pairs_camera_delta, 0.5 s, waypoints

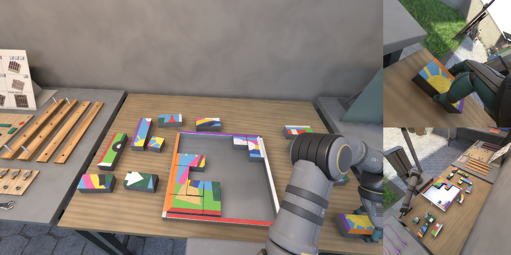R 539 313 590, 0 70 71, -6 71 -70, 53, tips 13 6 105, 17 71 106, 3 72 105. Base. Camera 669, 0 -70 -71

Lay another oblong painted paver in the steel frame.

position x=-21 y=-63 z=-26 rotation rx=-0.1 ry=-16.4 rz=-16.8 grip=-15 thumb thumb_x=+2 thumb_y=+32 thumb_z=-6 index index_x=+0 index_y=-21 index_z=-3 middle middle_x=+0 middle_y=-13 middle_z=-2 | base forward=+0 left=+0 turn_left=+0.0
